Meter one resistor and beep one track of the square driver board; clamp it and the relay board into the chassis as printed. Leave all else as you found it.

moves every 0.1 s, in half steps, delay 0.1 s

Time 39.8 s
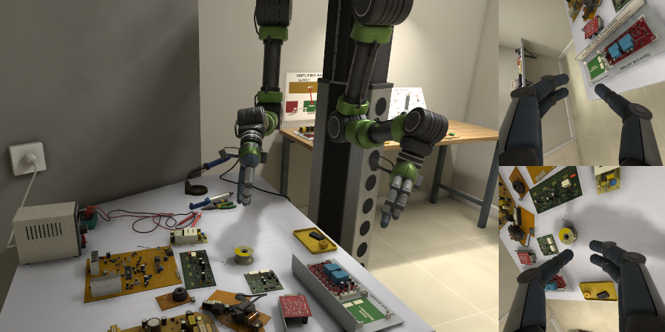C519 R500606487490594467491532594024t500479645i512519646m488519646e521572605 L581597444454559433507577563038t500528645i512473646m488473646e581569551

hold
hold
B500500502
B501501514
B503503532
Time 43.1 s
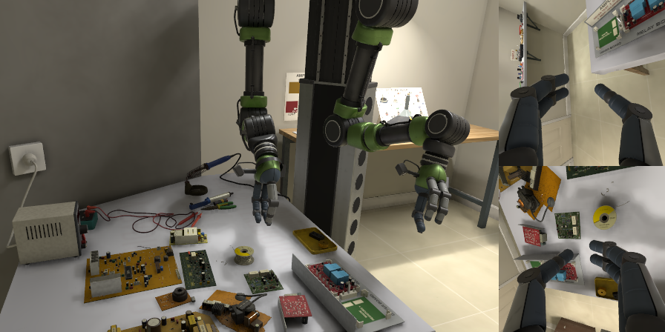C519 R513609463498595469470529591024t500479645i512519646m488519646e506573583 L602598441471558424492577563038t500528645i512473646m488473646e577570545

R484576430543502497500
R483580426545502497500
R486566437538502496500
R489546455528502497500
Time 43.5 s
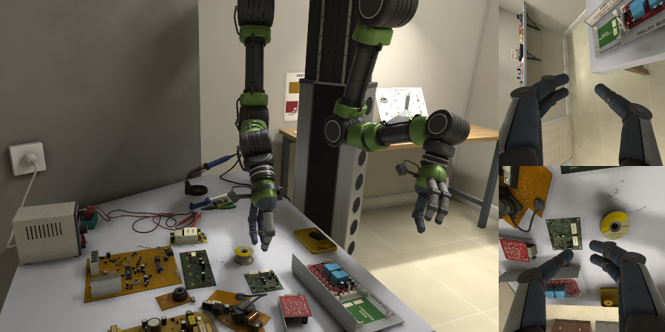C519 R511621452499600490471509595024t500479645i512519646m488519646e506569564 L602598441471559424492577563038t500528645i512473646m488473646e577570545

R494526477
hold
hold
hold
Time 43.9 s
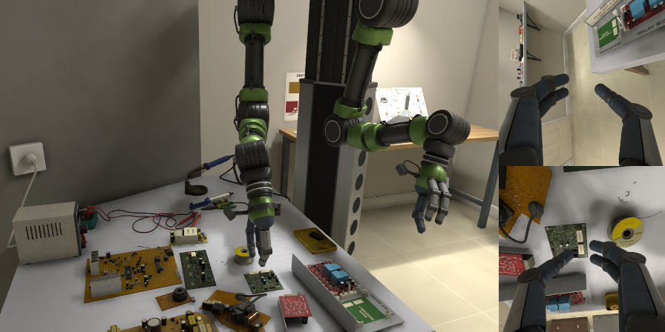C519 R510626448501600500472500596024t500479645i512519646m488519646e505564552 L602598441471559424492577563038t500528645i512473646m488473646e577570545

hold
hold
R500508502
R501518504
R501532504
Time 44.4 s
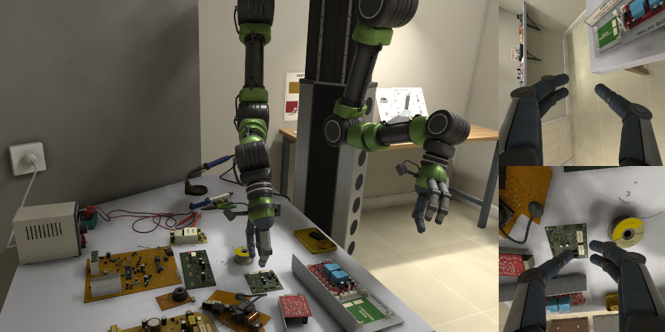C519 R510626448500600500472500596024t500479645i512519646m488519646e505564551 L602598441471559424492577563038t500528645i512473646m488473646e577570545

R501538504500500502500
R501536504
R499530502
R499522502
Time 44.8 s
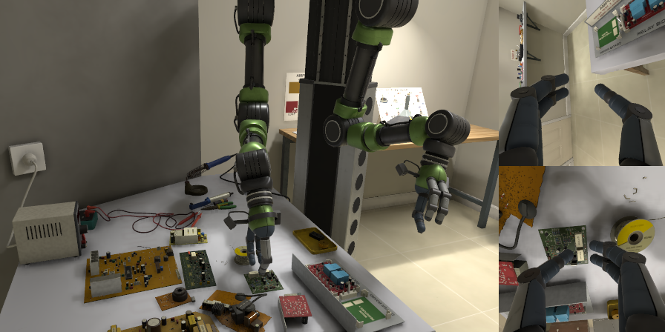C519 R510632448500600500472500596024t500479645i512519646m488519646e506564551 L602598441471559424492577563038t500528645i512473646m488473646e577570545

R499514502
hold
hold
R500500502
